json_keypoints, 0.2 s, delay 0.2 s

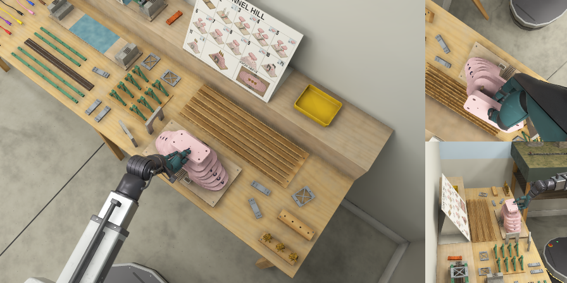R 721 135 161, 95 -7 -30, -30 -2 -95, 10, tips 15 34 122, 21 59 122, 4 60 122, -12 62 118, -27 75 108. Base. Camera 463 -206 1386, 27 23 -93, 66 -75 0
{"arm": {"points": [606.9, 143.3, 196.9, 725.6, 135.4, 175.1, 716.6, 134.9, 146.6], "thumb": [15.1, 34.4, 121.7], "index": [21.0, 58.7, 122.0], "middle": [4.1, 59.9, 122.3], "ring": [-12.2, 62.5, 118.4], "little": [-27.2, 74.9, 107.6]}, "base": [0.0, 0.0, 0.000]}

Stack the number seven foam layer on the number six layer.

{"arm": {"points": [606.4, 143.9, 186.5, 723.5, 135.2, 160.0, 717.5, 135.0, 141.0], "thumb": [16.6, 47.6, 117.2], "index": [20.2, 50.7, 119.6], "middle": [4.4, 57.2, 120.8], "ring": [-12.2, 62.7, 118.4], "little": [-27.2, 75.1, 108.0]}, "base": [-0.1, -0.1, 0.000]}
